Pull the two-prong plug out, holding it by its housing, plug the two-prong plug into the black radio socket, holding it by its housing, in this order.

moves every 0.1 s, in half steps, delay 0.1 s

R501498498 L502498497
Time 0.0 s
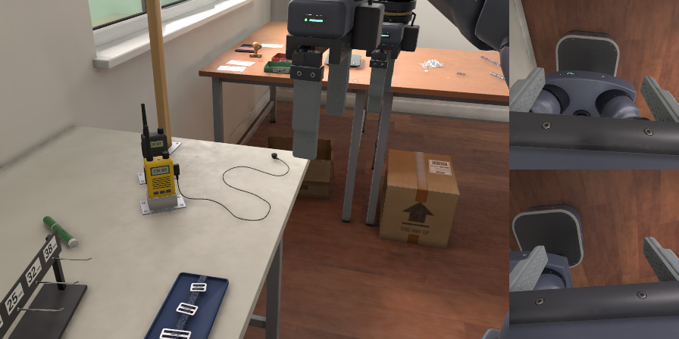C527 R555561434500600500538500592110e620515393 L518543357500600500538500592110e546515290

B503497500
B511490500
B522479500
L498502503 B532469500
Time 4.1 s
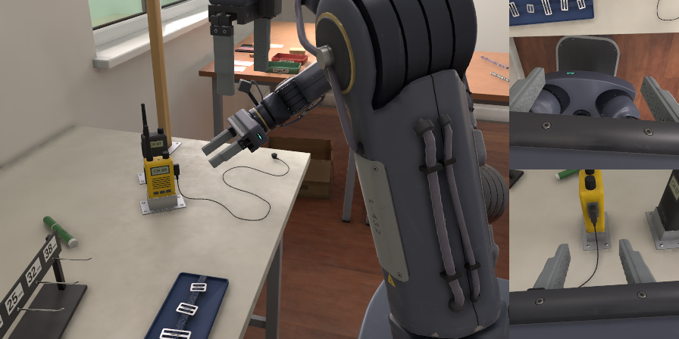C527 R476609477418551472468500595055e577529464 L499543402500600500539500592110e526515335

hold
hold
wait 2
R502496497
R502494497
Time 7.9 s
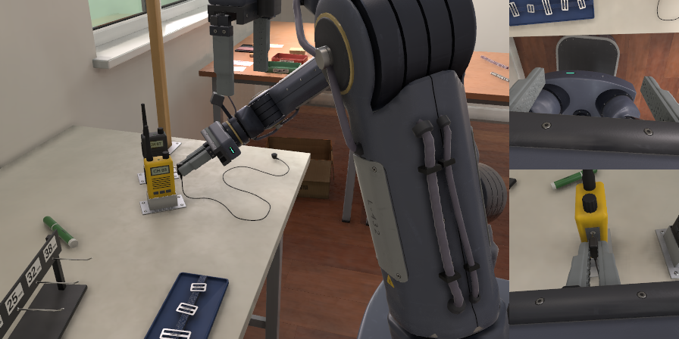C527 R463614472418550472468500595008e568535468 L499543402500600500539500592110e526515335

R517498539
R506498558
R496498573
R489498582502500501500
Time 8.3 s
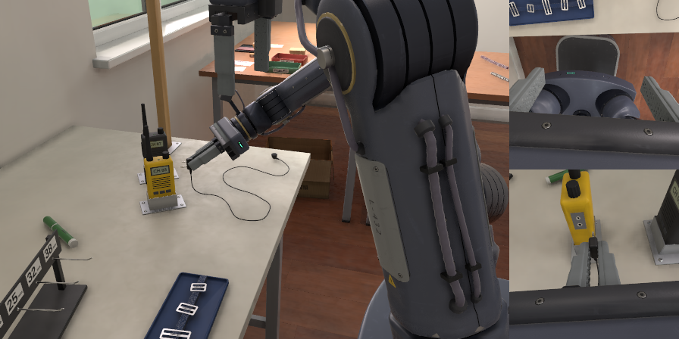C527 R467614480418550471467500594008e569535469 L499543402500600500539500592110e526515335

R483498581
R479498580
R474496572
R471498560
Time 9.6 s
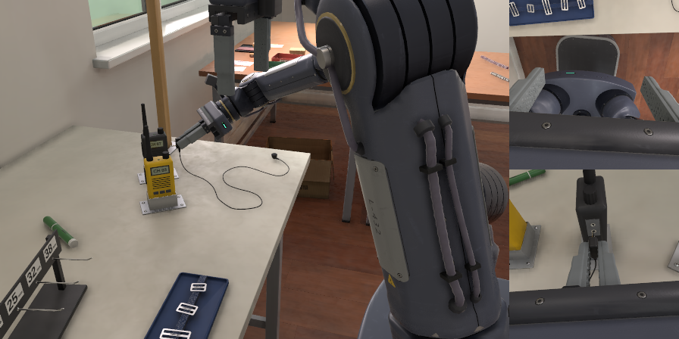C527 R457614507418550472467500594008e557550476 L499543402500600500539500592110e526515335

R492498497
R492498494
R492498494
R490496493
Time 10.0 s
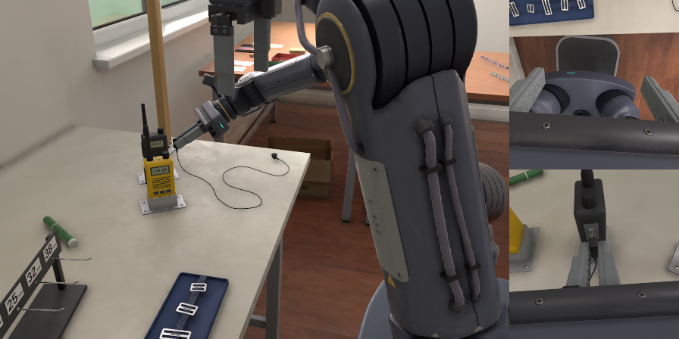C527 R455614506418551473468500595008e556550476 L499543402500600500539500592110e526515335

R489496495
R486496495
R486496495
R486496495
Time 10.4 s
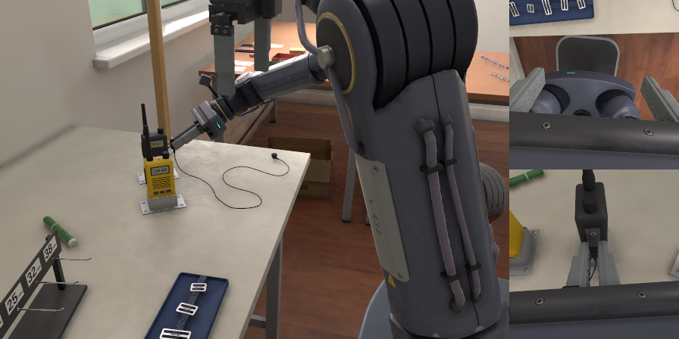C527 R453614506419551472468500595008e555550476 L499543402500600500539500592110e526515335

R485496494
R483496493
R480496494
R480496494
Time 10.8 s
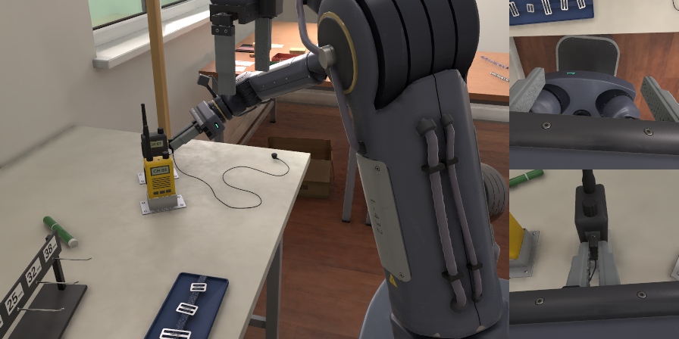C527 R453614505419551472467500595008e554551475 L499543402500600500539500592110e526515335

hold
R486496495501502503500
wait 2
R494496498
R500496500
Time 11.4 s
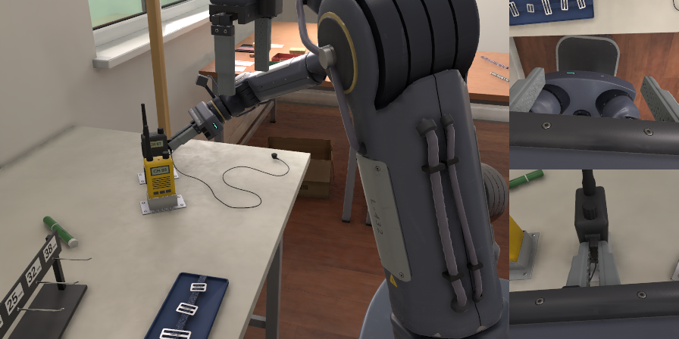C527 R452614505419551472467500595008e554551475 L499543402500600500539500592110e526515335

R503496499
R504496501
hold
hold
hold
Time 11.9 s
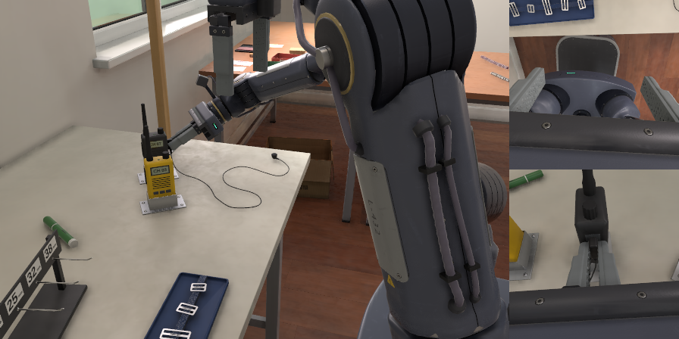C527 R452614505418550472468500595008e554551476 L498543401500600500538500592110e526515335

R504496501500500500522
R504496501
hold
hold
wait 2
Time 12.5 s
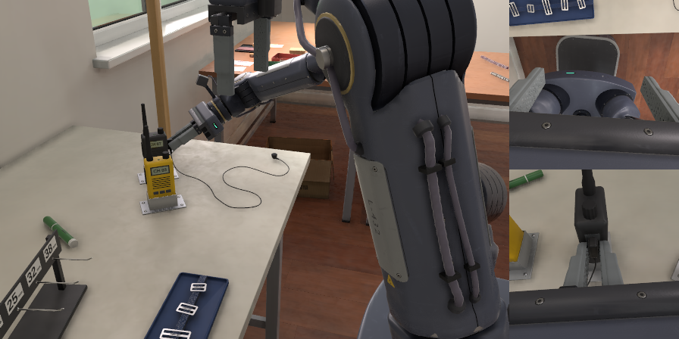C527 R452614505418550472468500595020e554551476 L499543402500600500539500592110e526515335

hold
hold
R510496500500500500508
R527494507
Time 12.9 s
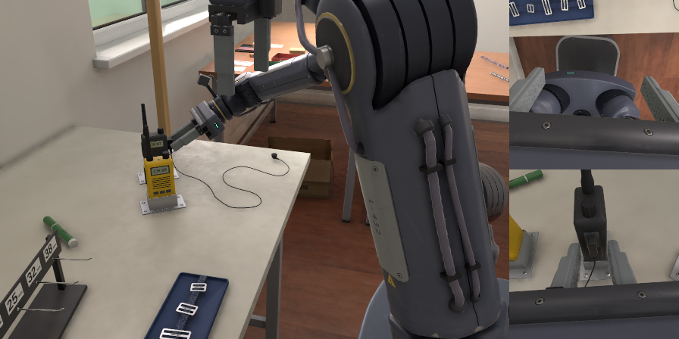C527 R452614506418550472468500595037e555551476 L499543402500600500539500592110e526515335

R549488514502500501536
R567480519
R575470522500500500540e541472497
R576462523500500500540e539470493
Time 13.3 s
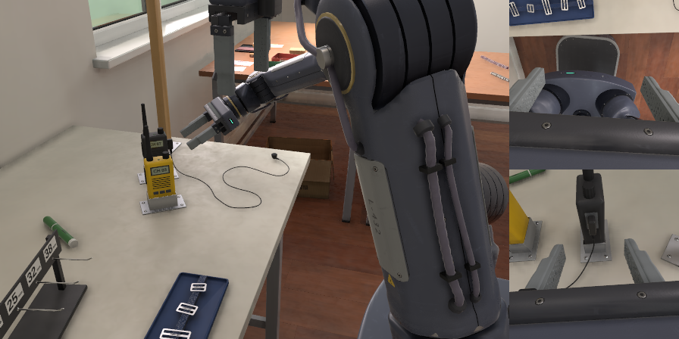C527 R463611509418550473468499595074e561548476 L499543402500600500539500592110e526515335

R567458519500500500529
R553460515
R531470507
R515484503
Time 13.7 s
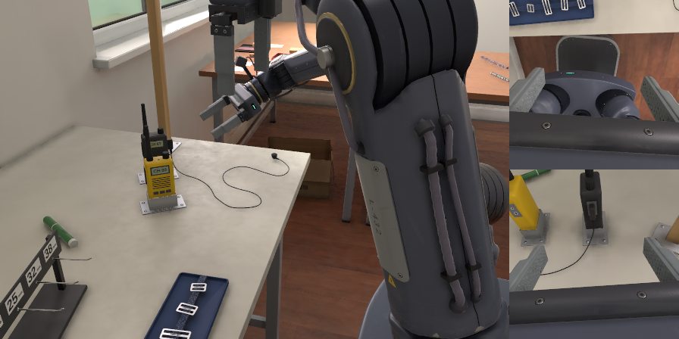C527 R475604513418550473468499595110e568542474 L499543402500600500539500592110e526515335

hold
hold
hold
hold
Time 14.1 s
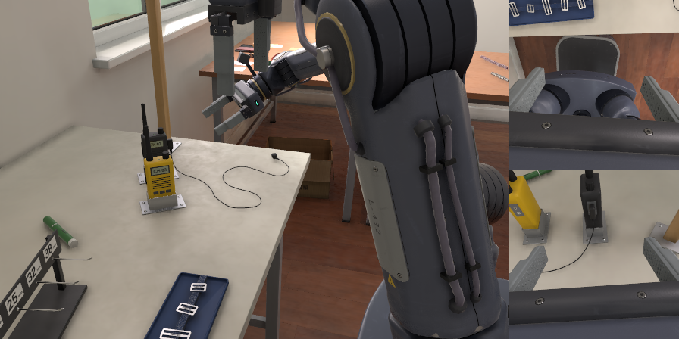C527 R476603514418550473468499595110e569541474 L499543402500600500539500592110e526515335

hold
hold
hold
hold
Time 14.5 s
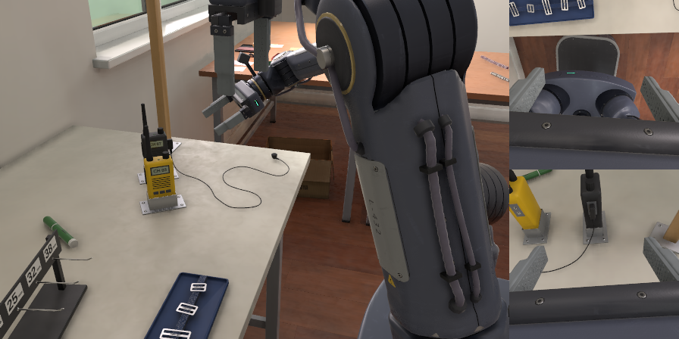C527 R476603514418550473468499595110e569541474 L499543402500600500539500592110e526515335

done
